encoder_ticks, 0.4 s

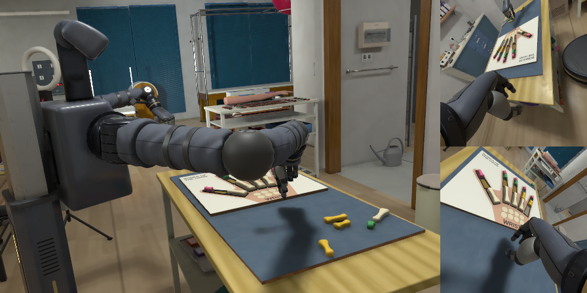R joints 85 77 -91 105 108 -53 -34, 496 -318 78, 0 0 -100, 57 82 1, 11, tips 15 28 124, 15 65 125, 6 43 74, -10 41 66, -21 39 59. L joints 98 70 -92 76 126 -83 -70, 520 410 162, 0 0 -100, -24 97 0, 20, tips 15 -23 125, 15 -71 126, 7 -44 74, -10 -41 66, -21 -39 60. Torso joints 547. Base. Camera -249 -1002 463, 59 77 -23, 78 -62 -8
3017,2919,1016,3239,3271,1451,1658,11,15,28,124,15,65,125,6,43,74,-10,41,66,-21,39,59,3162,2846,1001,2917,3481,1108,1250,20,15,-23,125,15,-71,126,7,-44,74,-10,-41,66,-21,-39,60,547,0,0,2048

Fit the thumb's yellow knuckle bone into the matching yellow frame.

2999,2888,1040,2937,3458,1255,1242,10,15,28,124,15,65,125,7,43,74,-10,41,66,-21,39,59,3161,2845,1000,2916,3481,1109,1249,20,15,-22,125,14,-72,126,7,-43,73,-10,-40,65,-21,-39,60,548,0,0,2048
